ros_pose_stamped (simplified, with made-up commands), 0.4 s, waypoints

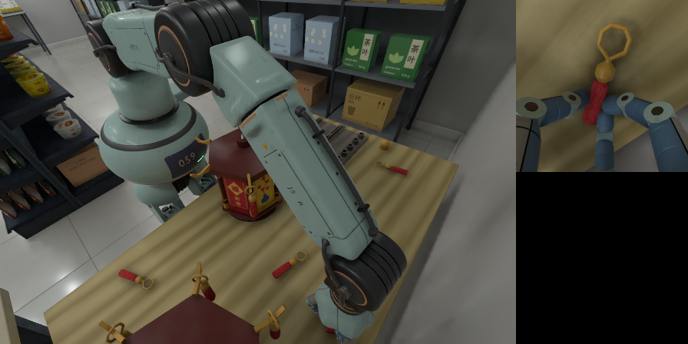R 629 -126 11, 0 1 -100, 99 14 0, 11, tips 0 -22 146, 7 5 143, -6 8 146. Base. Camera 615 -298 562, -47 55 -69, 81 59 -8
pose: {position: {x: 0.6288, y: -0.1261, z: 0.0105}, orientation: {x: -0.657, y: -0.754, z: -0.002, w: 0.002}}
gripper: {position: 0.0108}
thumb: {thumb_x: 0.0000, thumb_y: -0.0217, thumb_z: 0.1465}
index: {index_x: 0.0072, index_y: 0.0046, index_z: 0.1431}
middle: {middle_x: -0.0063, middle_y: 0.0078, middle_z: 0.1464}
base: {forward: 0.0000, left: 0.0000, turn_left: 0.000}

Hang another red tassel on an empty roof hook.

pose: {position: {x: 0.6414, y: -0.1426, z: 0.0926}, orientation: {x: -0.657, y: -0.754, z: -0.001, w: 0.003}}
gripper: {position: 0.0000}
thumb: {thumb_x: 0.0000, thumb_y: -0.0104, thumb_z: 0.1412}
index: {index_x: 0.0008, index_y: 0.0002, index_z: 0.1390}
middle: {middle_x: 0.0064, middle_y: -0.0038, middle_z: 0.1371}
base: {forward: 0.0001, left: 0.0001, turn_left: 0.000}
